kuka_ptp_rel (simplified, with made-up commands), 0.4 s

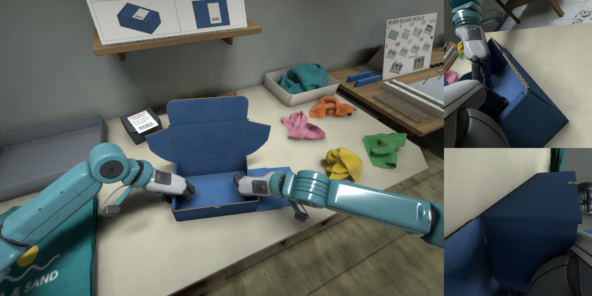R joints 55 45 -78 113 30 -29 -32, 493 -74 821, 72 9 -69, -12 99 0, 0, tips 16 38 124, 22 50 125, 2 49 124. L joints 36 40 -40 115 66 -72 -37, 422 128 828, 10 1 -99, -13 99 0, 26, tips 15 -26 124, 21 -67 125, 5 -67 125. Torso joints 274. Base. Head 0 47. Camera 160 0 1329, 68 0 -73, 0 -100 0

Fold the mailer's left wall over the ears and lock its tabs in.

R: PTP_REL {A1 1.56, A2 0.30, A3 -0.54, A4 0.66, A5 2.00, A6 -0.48, A7 -0.55}
R: SET_thumb({thumb_x -3.9, thumb_y -31.8, thumb_z 13.5})
R: SET_index({index_x 3.9, index_y 22.2, index_z 10.1})
R: SET_middle({middle_x -2.1, middle_y 9.5, middle_z 4.8})
L: PTP_REL {A1 -0.07, A2 0.05, A3 0.00, A4 0.13, A5 -0.05, A6 0.02, A7 0.06}
L: GRIP(12.1)
L: SET_thumb({thumb_x 0.0, thumb_y -7.3, thumb_z 0.1})
L: SET_index({index_x -0.3, index_y 8.0, index_z 0.1})
L: SET_middle({middle_x 0.0, middle_y 6.2, middle_z 0.2})
